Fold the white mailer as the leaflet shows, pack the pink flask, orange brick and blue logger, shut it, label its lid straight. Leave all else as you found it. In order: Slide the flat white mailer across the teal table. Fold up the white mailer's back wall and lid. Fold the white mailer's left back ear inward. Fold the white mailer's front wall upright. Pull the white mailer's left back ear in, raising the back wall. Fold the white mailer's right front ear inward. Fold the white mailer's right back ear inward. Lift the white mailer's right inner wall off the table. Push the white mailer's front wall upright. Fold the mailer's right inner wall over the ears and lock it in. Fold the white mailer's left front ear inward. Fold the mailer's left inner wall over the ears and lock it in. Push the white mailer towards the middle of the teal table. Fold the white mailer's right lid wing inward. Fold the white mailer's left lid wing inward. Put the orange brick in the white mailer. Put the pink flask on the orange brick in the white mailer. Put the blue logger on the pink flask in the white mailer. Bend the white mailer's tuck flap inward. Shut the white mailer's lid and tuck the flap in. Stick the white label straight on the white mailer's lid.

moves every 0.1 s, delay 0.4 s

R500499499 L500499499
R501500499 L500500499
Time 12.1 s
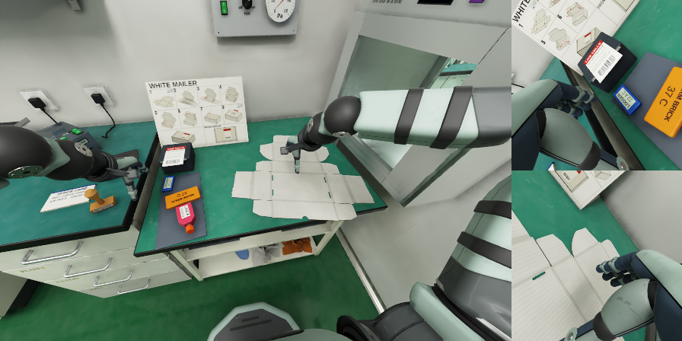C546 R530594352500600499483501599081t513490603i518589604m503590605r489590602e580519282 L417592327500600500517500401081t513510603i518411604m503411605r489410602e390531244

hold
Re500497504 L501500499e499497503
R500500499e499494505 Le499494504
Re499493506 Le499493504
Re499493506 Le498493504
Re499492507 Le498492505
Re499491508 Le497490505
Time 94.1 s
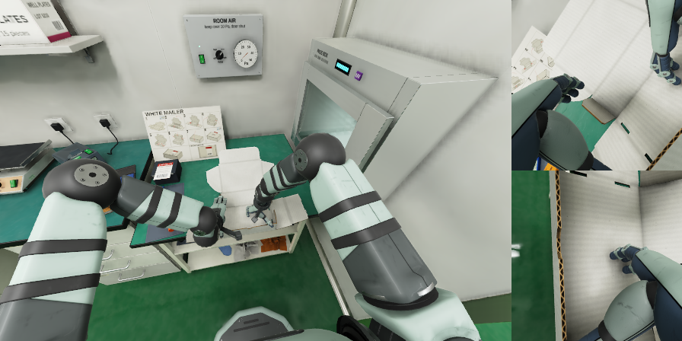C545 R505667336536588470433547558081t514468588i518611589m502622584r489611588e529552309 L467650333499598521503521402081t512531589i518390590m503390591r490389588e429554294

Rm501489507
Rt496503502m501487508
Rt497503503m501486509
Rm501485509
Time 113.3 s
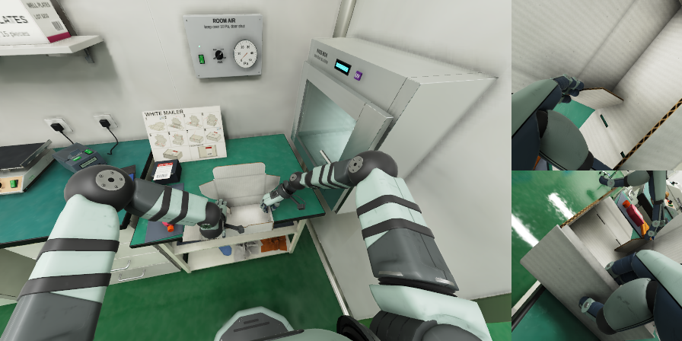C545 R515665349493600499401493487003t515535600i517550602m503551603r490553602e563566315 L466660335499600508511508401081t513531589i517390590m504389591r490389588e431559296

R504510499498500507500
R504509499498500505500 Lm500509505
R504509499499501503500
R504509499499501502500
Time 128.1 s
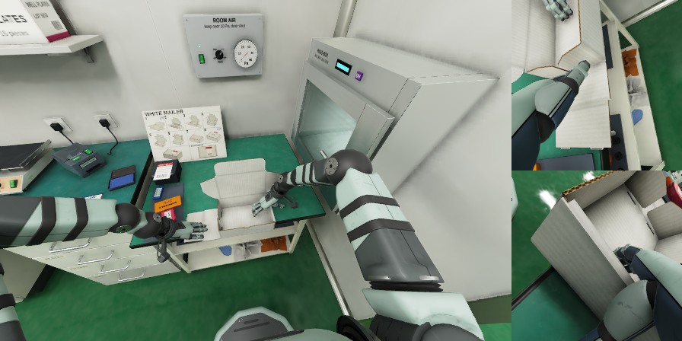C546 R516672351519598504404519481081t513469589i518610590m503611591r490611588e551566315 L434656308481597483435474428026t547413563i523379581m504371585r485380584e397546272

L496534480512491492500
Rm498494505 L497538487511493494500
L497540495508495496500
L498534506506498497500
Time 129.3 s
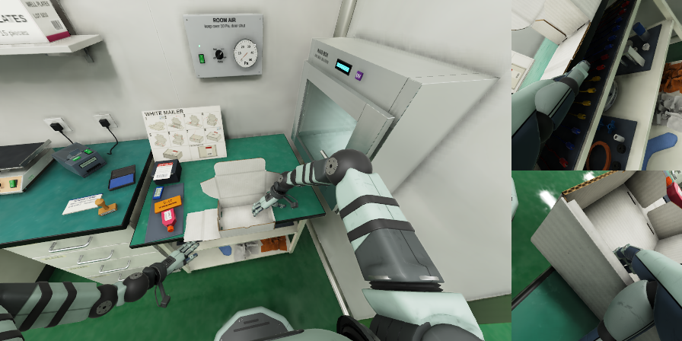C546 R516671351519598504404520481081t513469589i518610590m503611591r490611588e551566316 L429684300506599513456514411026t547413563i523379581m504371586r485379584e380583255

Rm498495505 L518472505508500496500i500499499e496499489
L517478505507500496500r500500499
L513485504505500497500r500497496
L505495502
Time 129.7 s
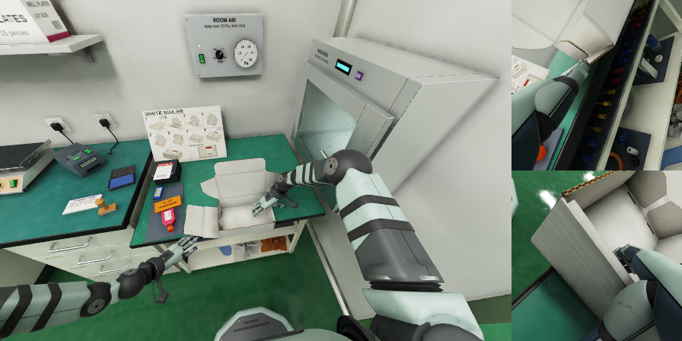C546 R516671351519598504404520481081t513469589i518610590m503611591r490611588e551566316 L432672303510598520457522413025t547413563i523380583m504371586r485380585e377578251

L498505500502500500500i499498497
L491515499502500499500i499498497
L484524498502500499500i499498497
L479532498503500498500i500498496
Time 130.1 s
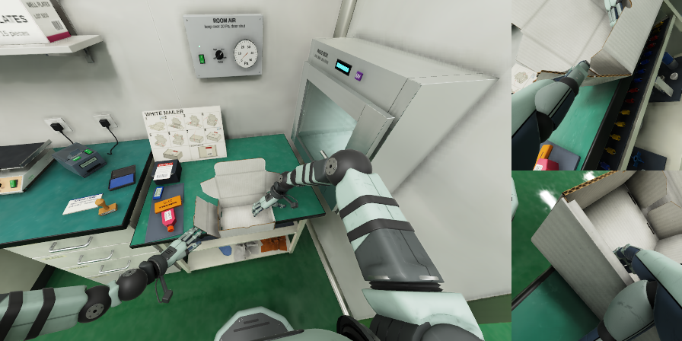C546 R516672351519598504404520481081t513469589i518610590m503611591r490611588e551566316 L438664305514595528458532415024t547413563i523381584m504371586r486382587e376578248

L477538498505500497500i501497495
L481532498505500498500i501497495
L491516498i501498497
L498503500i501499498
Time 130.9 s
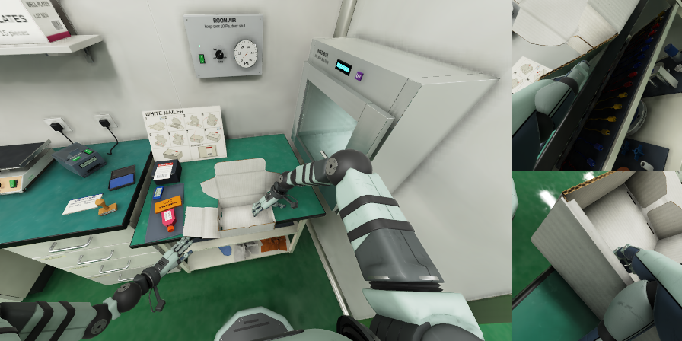C546 R516672351519598504404520481081t513469589i518610590m503611591r490611588e551566316 L427682304518591536459540418025t547413563i522380583m504371586r486381585e379591250

L486500520502502499500
L485499527502502499500
L491493529501502500500
L498485526499502501500
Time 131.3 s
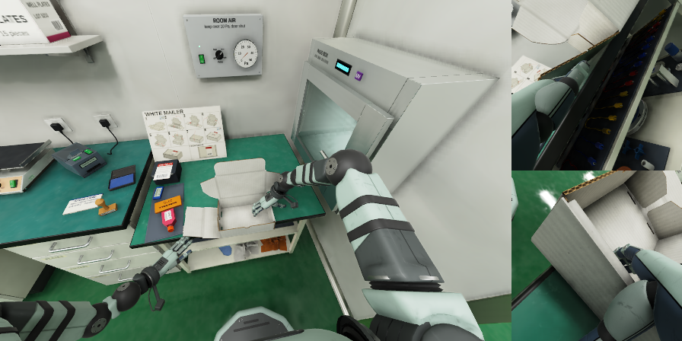C546 R516672351519598504404520481081t513469589i518610590m503611591r490611588e551566316 L425682305518591536459541418024t547413563i523381584m504371586r486381585e379591250

L505475517497502502500e496477501
L511467509496503502500e493471494
L516464505494504503500
L519464504492505505500t499499500
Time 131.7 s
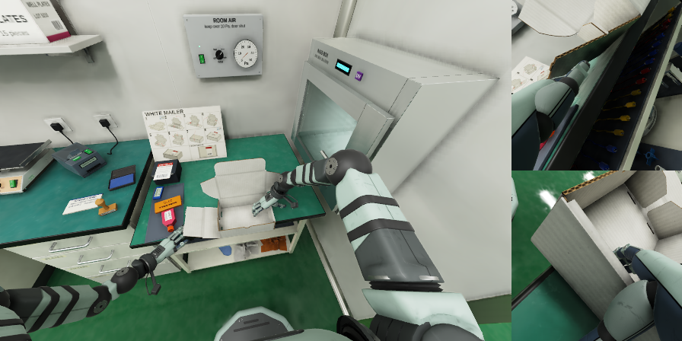C546 R516672351519598504404520481081t513469589i518610590m504611591r490611588e551566316 L420680316520590538457543421024t547413563i523381584m504371586r486381585e380590254

L521466505491507506500
L522469506490509507500
L520473508490511508500
L518478509490512508500i500498497
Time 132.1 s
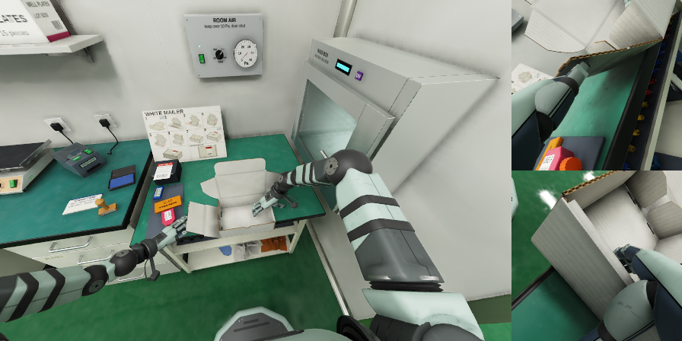C546 R516671351519598504404520481081t513469589i518610590m503611591r490611588e551566316 L425666320518594530451535420025t547413563i523381584m504371586r486381585e378578253

L517481510490513508500i500497496
L514484510491513509500t501500500
L511488511493514509500i501497495
L510490511494515508500i502497495
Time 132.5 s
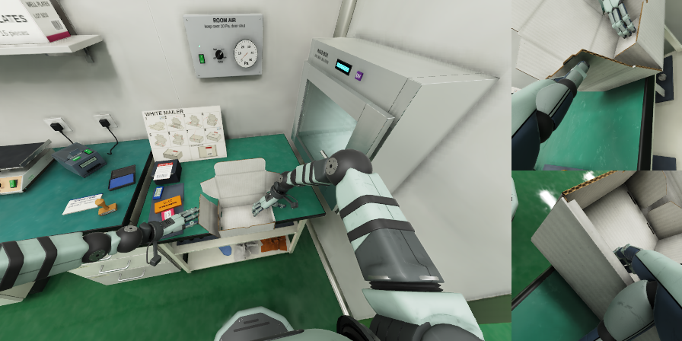C546 R516672351519598504404520481081t513469589i518610590m503611591r490611588e551566316 L432655321512598516440520423024t546413563i522382584m504371586r486381585e381562257

L510490511494515507500t499500500i502497494
L509492510494513507500i501498497
L505495507496508505500i500500499
L502498503i500499498
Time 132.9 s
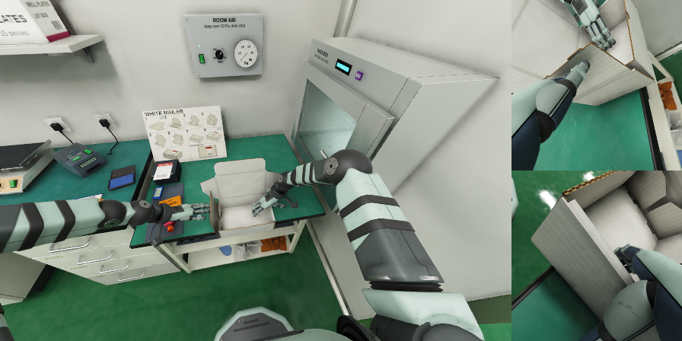C546 R516672351519598504404519481081t513469589i518610590m503611591r490611588e551566315 L438648326499600501422500437024t547413563i522381584m503371586r486380585e391551268

Lt501500500i500500499m501499499
L500500500500500500500i500500499
Rm498494505 L500500500r500500499
Li500496496r499497496
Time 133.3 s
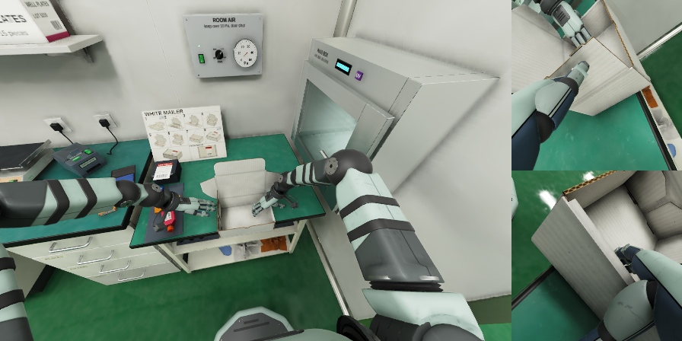C546 R516672351519598504404519481081t513469589i518610590m503611590r490611588e551566315 L440645329491599495414489450023t546413563i523382584m503372586r486380585e400546275

Lt508506504i499499499m500502502r499497497
Lt519527517i498509508m500510509r500499499
Lt512553532i496522516m500523515r502511509
Lt484573538i496524516m500530515r504521515
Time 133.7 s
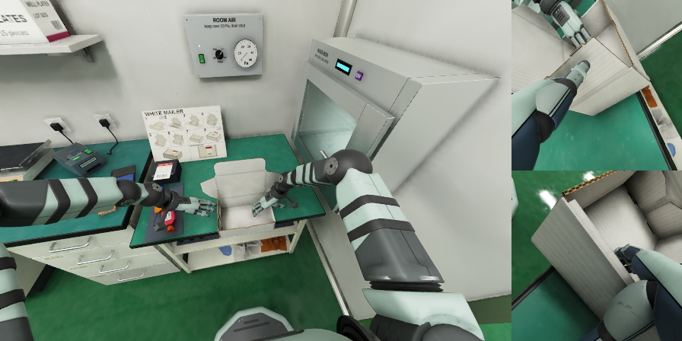C546 R516672351519598504404520481081t513469589i518610590m503611591r490611588e551566315 L441645329491599495414489450023t547413563i522384587m503371586r486381586e401546275

Lt452575527i498517510m500522509r503522514
Lt456548513i499509504m500514505r502515508
Lt469527500m500512502r501513505
Lt488512497m501511501r501508503
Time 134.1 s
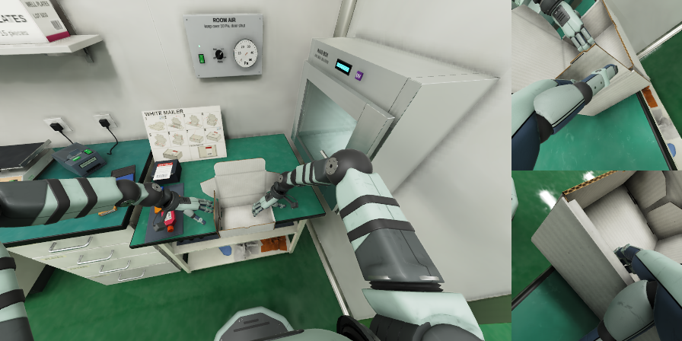C546 R516672351519598504404520481081t513469589i518610590m503611591r490611588e551566315 L441645329491599495414490450041t564446585i519398598m503387598r486385589e401546275

Lt494506498m501508500
Lt497498500i500501500r500503501
L502499502501501499500t498492501i500505501m500502500r500506500
L505498504502501497500t499489501i500508501m500504500r500509500
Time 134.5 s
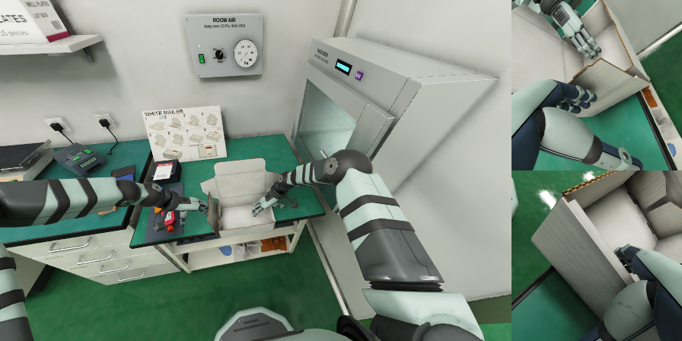C546 R516672351519598504404520481081t513469589i518610590m503611591r490611588e551566315 L441645329491599495414489450081t517506605i518411604m503410605r489407601e401546275

L509497506503501495500t500489500i500510501m500507500r500510500
Rm497494505 L513496508503502493500t500496500i500510500m500510500r500510500
L515496510504502491500t500496500i500504500m500505500r500505500
L516497510505502490500i500504500m500504500r500505500
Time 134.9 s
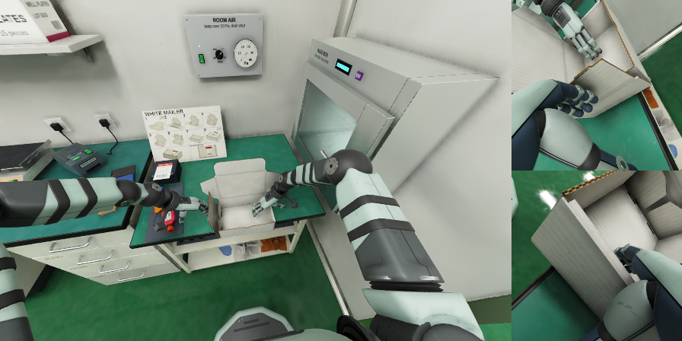C546 R516672351519598504404519481081t513469589i518610590m503611591r490611588e551566315 L441645329492600496413491451077t513504605i518414605m504416605r489414602e401546275

L516499509506503489500t500493500i500501500m499500500
L517502507506503489500t500487499i500505500m500502499r500502500
L518507506506503489500t501481498i500509500m500504499
Rm498494505 L519511505505504489500t500504500i500501500m501500500
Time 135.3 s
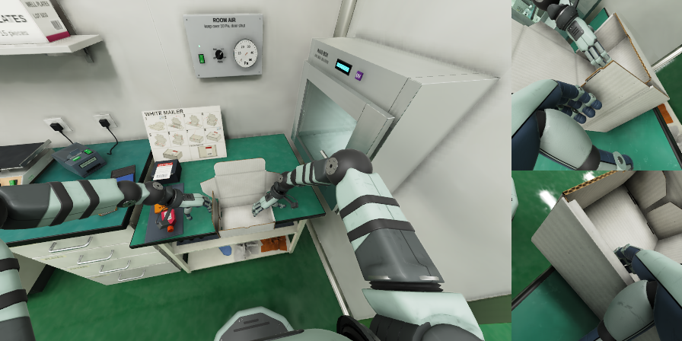C546 R516672351519598504404519481081t513469589i518610590m503611591r490611588e551566315 L447643333503600501412503453059t513497605i518424605m504425605r490424602e399549275

L519514505504505490500i500497500m500498501
L518517505503505492500
L517518505502506496500i500493500
L515517505500507501500
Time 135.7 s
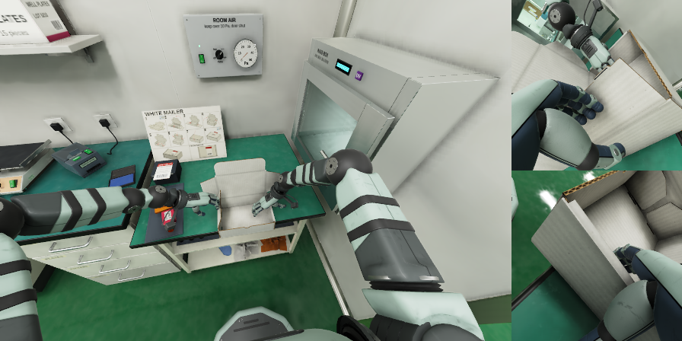C546 R516672351519598504404520481081t513469589i518610590m503611591r490611588e551566315 L455645337520598509412522458040t513482604i518431606m504429604r490426602e397556277

L511515505498507507500i500494500
L508512504497507512500
L506509503496507515500i500500499m500499500e524491514
L505508502495506516500i500502500
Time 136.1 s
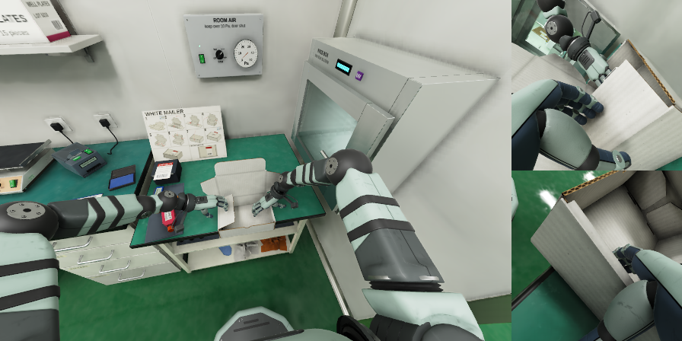C546 R516672351519598504404520481081t513469589i518610590m503610591r490611588e551566316 L462651339529595511411531467054t513494605i517428606m504426606r490426602e400567281

L504508503495505517500
L504507502496504516500m500499500
L503504501498502511500
L500502500
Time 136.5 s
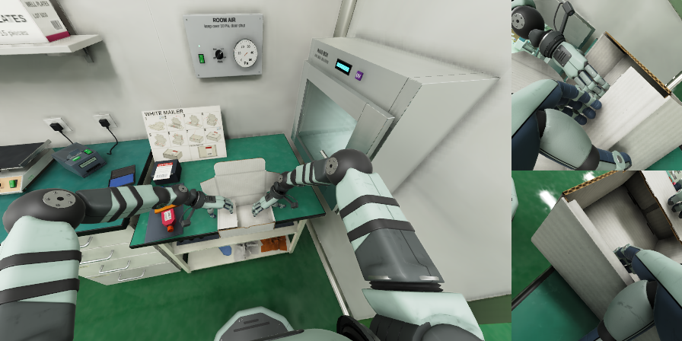C546 R516671351519598504404519481081t513469589i518610590m503611591r490611588e551566315 L465656340513599504404514475056t513495605i517425605m503427605r490426602e408566287

hold
hold
L499503500t500499500i500501500m500502501r500502500
L500504501t500496500i500504500m500505500r500505500
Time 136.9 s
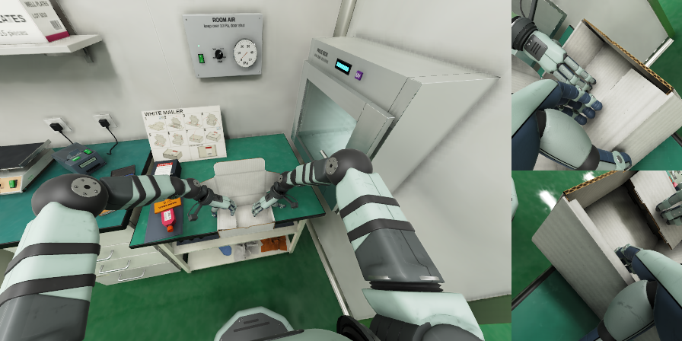C546 R516671351519598504404519481081t513469589i518610590m503611590r490611588e550566315 L465658340495600499402495480056t513495605i517426606m503426605r490426602e419561291

L499507501
Rm499493506 L499509501t500496500i500504500m500505500r500505500
L498510501t500496500i500504500m500505500r500505500
L498509501t500496500i500504500m499500500r500505500
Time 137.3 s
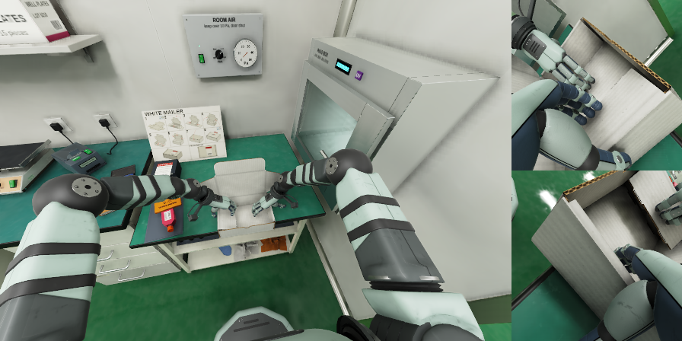C546 R516671351519598504404520481081t513469589i518610590m503611590r490611588e551566315 L465659340495600499402495480056t513495605i517426606m504426605r490427602e419561292

L498509501t500496500i500505500r500505500
L498508500t499500500i500501500m499500500r500503500
L498507500t500494499i500503499m500503500r500501500
L497506500r500501500
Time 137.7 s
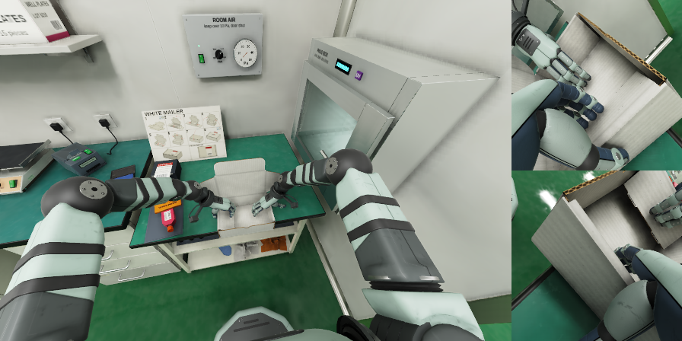C546 R516671351519598504404520481081t513469589i518610590m503611590r490611588e551566315 L465662341495600499402495480046t513490605i517432606m504431605r490433602e420564292

L497505499t500493499i500503500m501504500
L497505499t500494500i500504500m500504500r500502500
L498505499i500504500m500503500
L498504500t500495500i500505500m500503500r500502500
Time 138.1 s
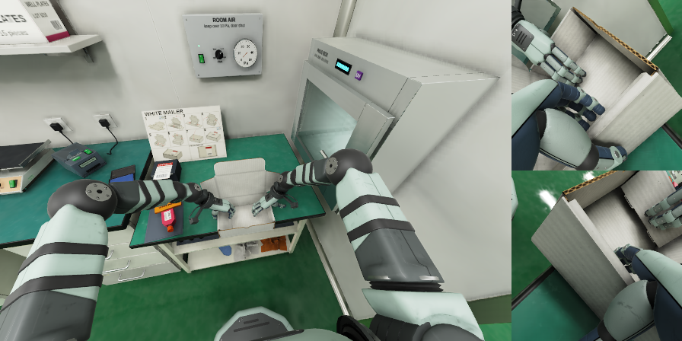C546 R516671351519598504404519481081t513469589i518610590m504611591r490611588e551566315 L464665341495600499402495480041t513487604i517435605m503431605r490436602e420566293

L498504500t501493499i500505500m500503500r500502500
L498503499t501492499i500506500m500504500r500503499
L497503499500500498500t501490498i500506499m500504499r500502500
L497502499501500496500t501490498i500507499m500504499
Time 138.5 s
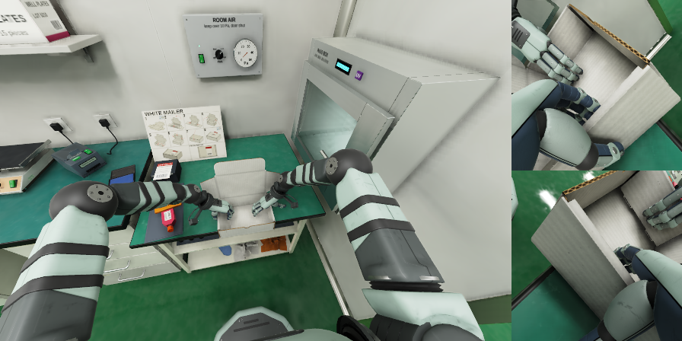C546 R516671351519598504404519481081t513469589i518610590m504611591r490611588e551566315 L463666341495600499402495480034t513483604i517438605m503436605r490438602e420567293

L498501499501500494500t501489497i500507498m500504499r500501500
L498501499501500493500t500489498i500508498m500504500r500502500
Rm498492505 L498501499501500493500t501488498i500509498
L498500499502500492500t501488497i500510498m500504499
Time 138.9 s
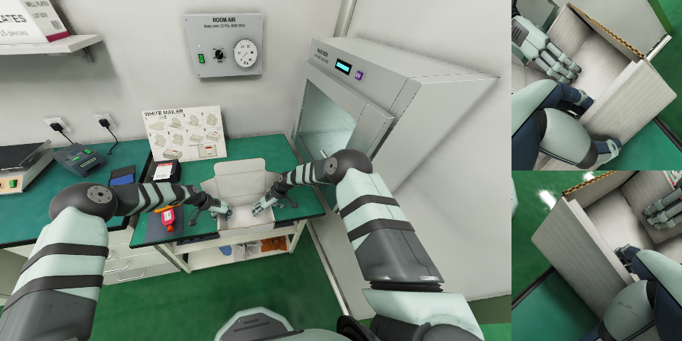C546 R516671351519598504404519481081t513469589i518610590m504611591r490611588e551566315 L462667340496600499402496479025t513478604i518442605m503440604r490440602e419568293

L497500499502500491500t501486496i499512497m500506498r500503499
Rm498493506 L497501499502500490500t501485496i499512497m500507498
L497501500502500490500t502485496i499514496r500503499
L497500500502500491500t502484495m501507498
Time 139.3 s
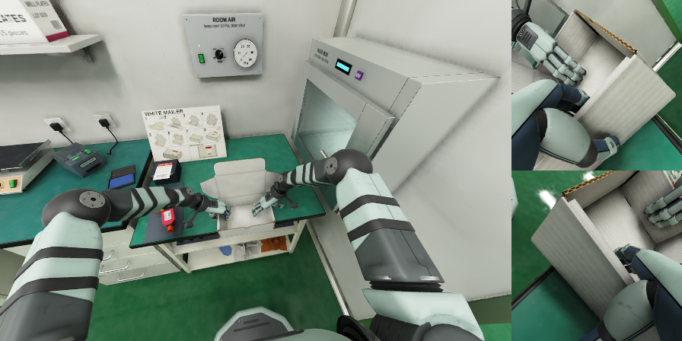C546 R516671351519598504404519481081t513469589i518610590m504611590r490611588e551566315 L462667340506600501402506479021t513476604i518443605m503441605r490441602e415571291

L497500499502500492500t502484495i500515495m501508497
L497500499501500493500
L497500500501500495500t502483494i500516495m500509497r500504499
L498500499t502482494i499518494m500510497
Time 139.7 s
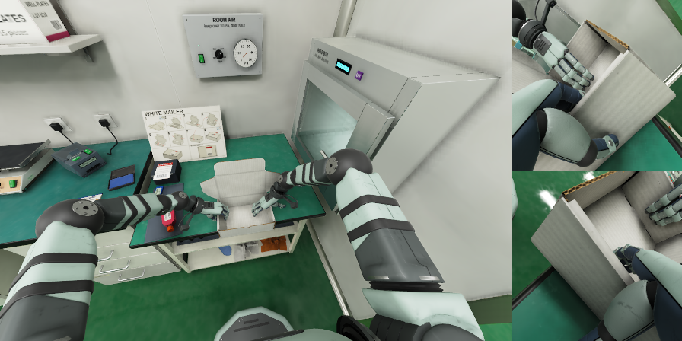C546 R516671351519598504404520481081t513469589i518610590m503611590r490611588e551566315 L461667340520598504404520480019t512474603i517443605m503442605r490441602e410576288

L499500499500500498500t502482494m500510497r500504499
L499500500500500499500t502481493i499517494r500504499
Lt503480492i499517493m500509496r501504499
Lt503480491i499517493m500509496
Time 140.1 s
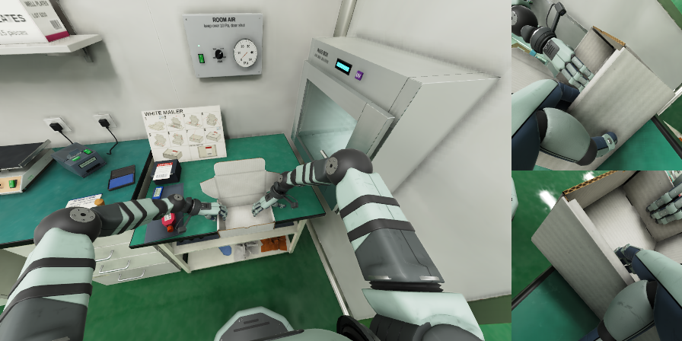C546 R516671351519598504404519481081t513469589i518610590m503611590r490611588e551566315 L460667340527596505406528480015t513472603i518444605m504443605r490442602e407580286

Lt503479491i500517493m501509497r500504499
Lt503479491r500501500
Lt503478489i500516493m501507497r500501500
L502500500500500500500t503479490i498515494m500507497
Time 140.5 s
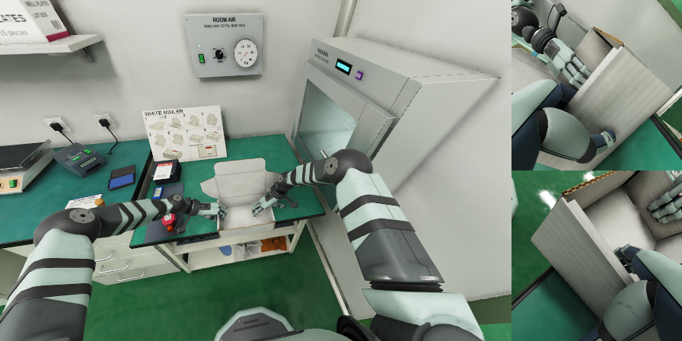C546 R516671351519598504404520481081t513469589i518610590m503611591r490611588e551566315 L460667340528596506406528481007t513468602i517450604m503448604r490446601e407581286

L502501499500500501500t502481492i498513495
L502502499499500503500t502484494i499512496m500506498
L502505499498500506500t501485494i499511495m500505498
L502508499498500508500t501486495i500511496
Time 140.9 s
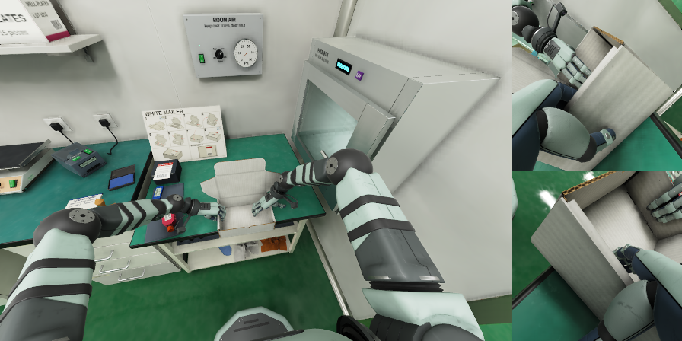C546 R516671351519598504404519481081t513469589i518610590m503610591r490611588e551566315 L460667340528596506406528480004t513467602i518451604m504450604r490447601e407581286

L501510499498500509500t501487495i500510496
L501512499498500509500t502488495m500504498r500500501
L500514498497500508500t501489496
Rm499494505 L500514498497500506500t502486495i500508497m500503500
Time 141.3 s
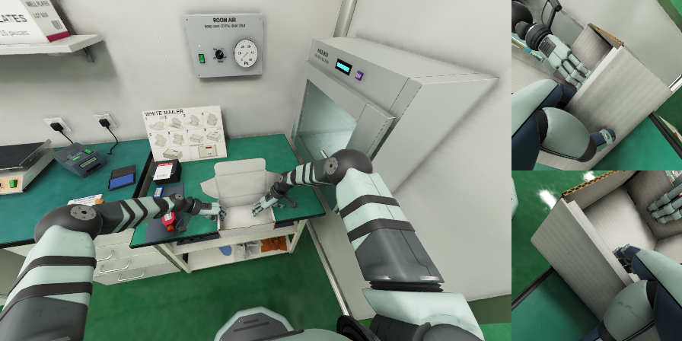C546 R516671351519598505404520481081t513469589i518610590m503610591r490611588e551566316 L460668340522597505405523480004t513468603i517451604m504450604r490448601e408579287

L500513498498500504500
Lt502487495r500502500
L500510498m500503499
hold
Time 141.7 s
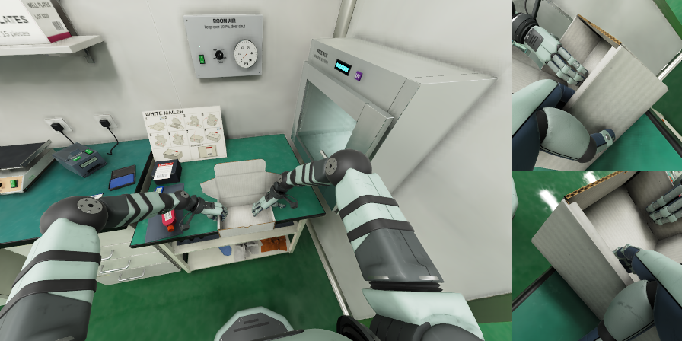C545 R516671352519598505404520481081t513469589i518610590m503611591r490611588e551566316 L460668341512599503403513480004t513468602i517451604m503450603r490448602e412575290

Lr500502499
hold
Rm499494505 Lt502490497i500504498m500502499
Lt500505503i500487501m500492501r500498501
Lt500532504i501461498m500470501r499487502
L500507499499500501500t500554494i502449491m500454494r499465498
L499503499t500556487i500454485m500452488r500451490
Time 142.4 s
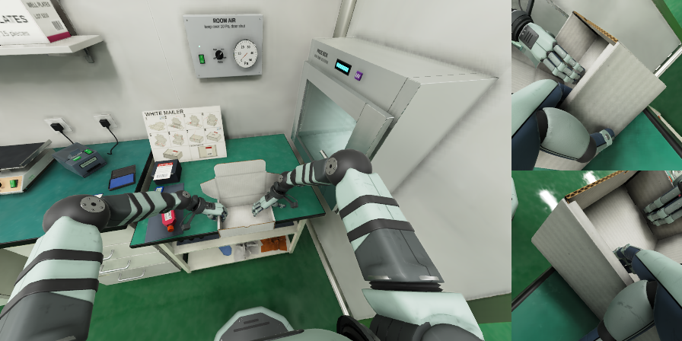C545 R516671352519598505404520481081t513469589i518610590m503611591r490611588e551566316 L460669341509600503402510480004t513467602i517451604m503450604r490449602e413575291

Lt501541486i499474488r500457485
Lt500523485i499488492r501473487
Rm499492505 Lt500510492i500495496m500492494
Lt499504496r500494497
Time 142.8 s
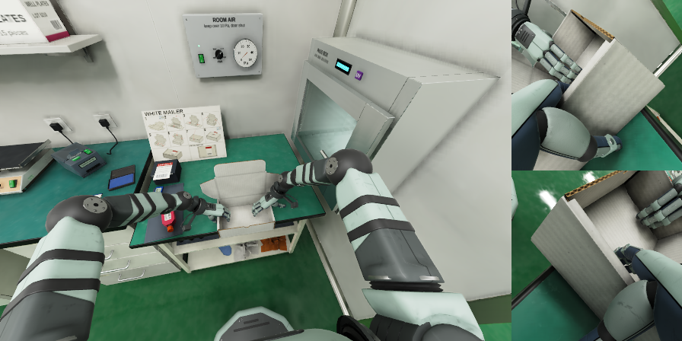C546 R516671351519598504404519481081t513469589i518610590m504611591r490611588e551566315 L460670340509600502402509480052t513485607i518418604m503424605r489435603e413575290

L498501499500499501500
Rm499493506 L497501499499499502500
L497502499499500504500
Rm498493506 L496503498499500505500
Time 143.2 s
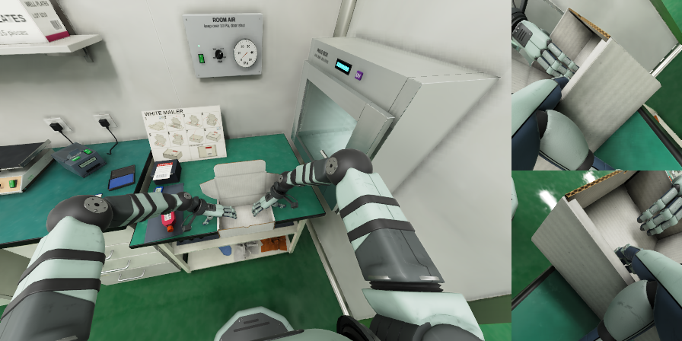C546 R516671351519598504404519481081t513469589i518610590m504611590r490611588e551566315 L460671339508600502402508480081t513529591i518392591m503393594r490393590e414575290

L495505498499500505500
L494509498499500503500
L493512497
L491516497
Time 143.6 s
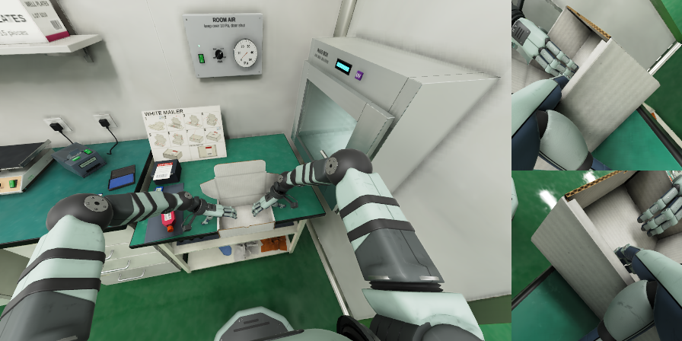C546 R516671351519598504404520481081t513469589i518610590m504611590r490611588e551566315 L460671339505600501402505480081t513531589i518390590m503389590r489389588e414574291

Rm499491506 L490518496
L488519496
Rm500490507 L488519496
R501508499
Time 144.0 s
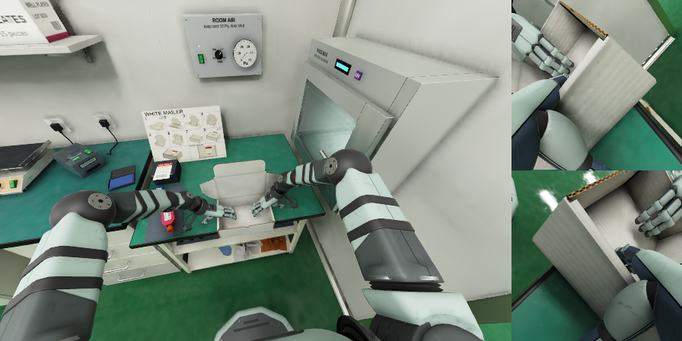C546 R516672351519598505404520481081t513469589i518610590m503612590r490611588e550566316 L458672340500600501402501480081t513531589i518390590m503389590r489389588e415573292

R501507499m501489507 L489517496
R500505499 L491513496
R499503499 L493509496497499500500
R499500498499502495500m501489506 L495503497497499501500e498501499
